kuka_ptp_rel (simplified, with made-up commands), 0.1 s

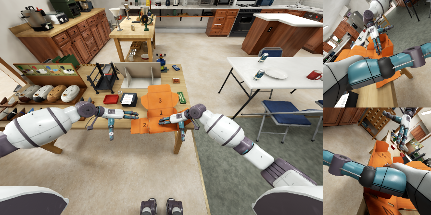R joints 31 39 -43 104 64 -58 -54, 564 -103 798, 23 1 -97, 8 100 2, 119, tips 154 11 55, 33 175 123, 6 172 140. L joints 37 69 -52 112 87 -39 -50, 537 281 882, 20 -2 -98, -30 95 -8, 119, tips 154 -11 55, 38 -170 129, 5 -172 141. Torso joints 558. Base. Head 0 50. Camera 116 0 1534, 64 0 -76, 0 -100 0

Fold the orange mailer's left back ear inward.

R: PTP_REL {A1 -0.01, A2 0.00, A3 -0.01, A4 0.05, A5 -0.05, A6 -0.01, A7 0.05}
R: SET_middle({middle_x -0.1, middle_y 1.0, middle_z 0.0})
L: PTP_REL {A1 -0.06, A2 -0.77, A3 0.65, A4 -1.85, A5 4.26, A6 -1.29, A7 1.53}
